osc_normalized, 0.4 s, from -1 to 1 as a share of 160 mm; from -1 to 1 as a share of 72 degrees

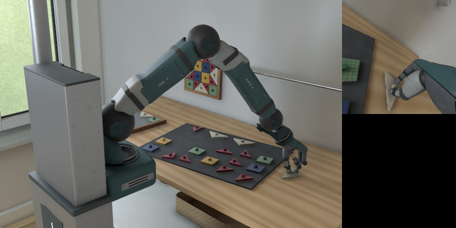R 633 -238 24, 0 0 -100, 92 -40 0, 6, tips 15 32 124, 16 61 126, 6 44 74. Base. Camera -555 -965 710, 61 71 -34, 76 -65 0

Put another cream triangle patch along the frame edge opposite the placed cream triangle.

[-0.003, 0.000, -0.008, 0.000, 0.000, 0.000, 1.00, 0.001, -0.003, -0.004, 0.010, -0.056, -0.003, 0.000, 0.000, 0.000, 0.000, 0.000, 0.000]
